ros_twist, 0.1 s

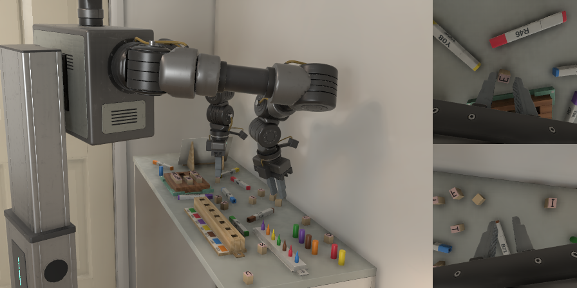R 508 -259 75, 35 1 -94, 4 -100 0, 26. L 548 74 42, 0 0 -100, -68 -74 0, 29. Base. Camera -525 -1244 597, 61 75 -26, 78 -62 3

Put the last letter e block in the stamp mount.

right_twist: {linear: {x: 0.045, y: -0.227, z: -0.032}, angular: {x: -0.07, y: -0.22, z: -0.77}}
right_gripper: {position: 0.026}
left_twist: {linear: {x: -0.002, y: -0.003, z: -0.001}, angular: {x: 0.00, y: 0.00, z: 0.00}}
left_gripper: {position: 0.029}
cmd_vel: {linear: {x: 0.000, y: 0.000}, angular: {z: 0.00}}
